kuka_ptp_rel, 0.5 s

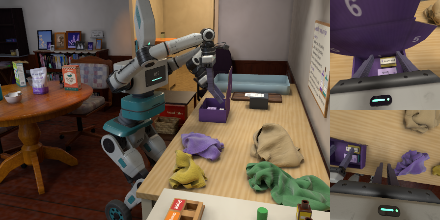R joints 123 13 -102 54 -63 101 23, 556 -109 231, 8 3 -100, 31 -95 0, 16. L joints 119 25 -105 115 -106 88 107, 514 116 115, 61 20 -76, 31 -95 0, 85. Torso joints 210. Base. Camera 1196 -1452 609, -54 78 -31, 83 56 -3

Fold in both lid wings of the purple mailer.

R: PTP_REL {A1 0.93, A2 5.11, A3 -0.48, A4 4.53, A5 -0.46, A6 -0.04, A7 2.00}
L: PTP_REL {A1 -0.20, A2 -3.98, A3 0.02, A4 -3.53, A5 0.26, A6 -2.21, A7 -2.04}
SET_base({forward -2.8, left -0.1, turn_left 4.11})
